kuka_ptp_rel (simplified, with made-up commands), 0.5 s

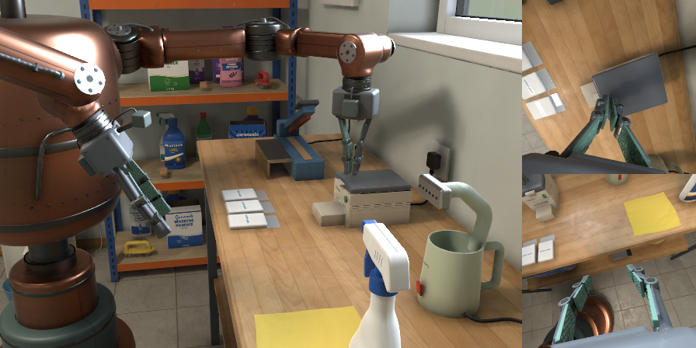R joints 110 66 -108 120 -96 37 -144, 505 -76 146, 36 36 -86, 71 -71 0, 80. L joints 75 67 -66 64 -88 90 -67, 647 406 134, 0 0 -100, 99 17 0, 5. Torso joints 427. Camera 1143 -666 524, -54 77 -33, 82 58 0

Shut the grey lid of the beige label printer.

R: PTP_REL {A1 -0.09, A2 -0.20, A3 0.01, A4 -0.26, A5 0.15, A6 -0.02, A7 -0.17}
L: PTP_REL {A1 4.25, A2 3.41, A3 2.04, A4 9.06, A5 2.11, A6 5.70, A7 7.44}
L: GRIP(70.6)
